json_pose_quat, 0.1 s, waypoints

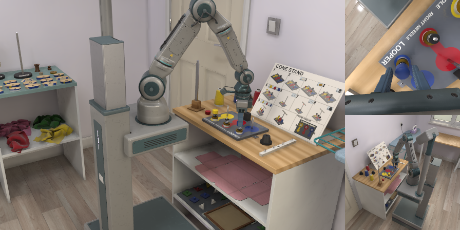R 411 -193 828, 0 0 -100, 66 75 0, 41. Base. Camera -705 -1329 1524, 50 77 -39, 84 -54 1
{"arm": {"position": [0.411, -0.193, 0.828], "rotation": [0.001, 0.351, 0.936, -0.001], "gripper": 0.041}, "base": [0.000, 0.000, 0.000]}

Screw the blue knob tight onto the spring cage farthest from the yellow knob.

{"arm": {"rotation": [0.000, 0.354, 0.935, -0.001], "gripper": 0.005}}
